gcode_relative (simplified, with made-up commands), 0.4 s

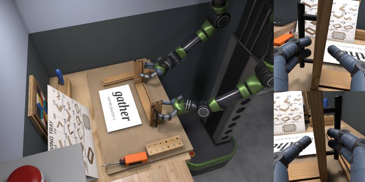R 460 -162 975, 100 -9 1, -9 -100 0, 29, tips 0 -24 145, 12 22 146, -12 23 147. L 463 141 974, 100 8 0, 8 -100 1, 29, tips 0 24 145, 12 -22 146, -12 -22 146. Base. Camera 736 755 1951, -17 -62 -77, -96 29 -3

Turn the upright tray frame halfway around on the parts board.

T1 G91 G1 X-12.2 Y0.9 Z-0.4 A0.0 B0.0 C0.0 S32.0
T2 G91 G1 X-9.3 Y-0.2 Z-0.8 A0.1 B1.8 C0.0 S31.4
T2 M100 (middle) 0.0 -1.9 1.0
